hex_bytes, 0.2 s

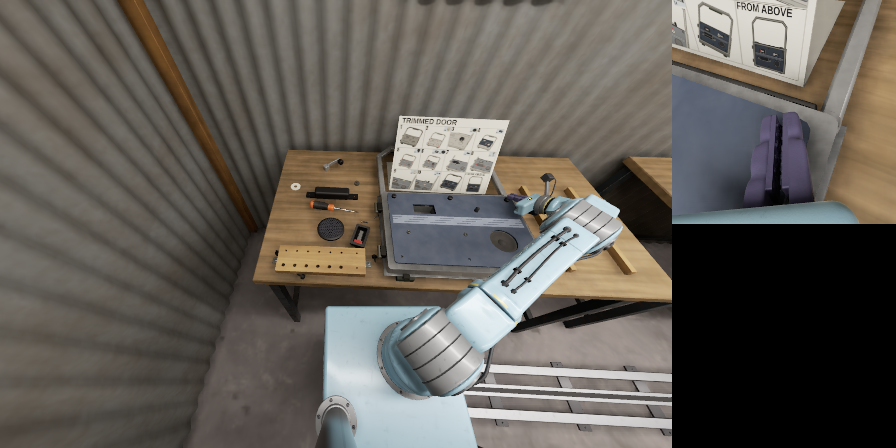R 682 645 582, -40 47 79, 89 -1 46, 3. Base. Head 0 55. Camera 742, 0 82 57, 100 0 0

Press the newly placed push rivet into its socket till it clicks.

7EC80080C800800800E8C800800800800800
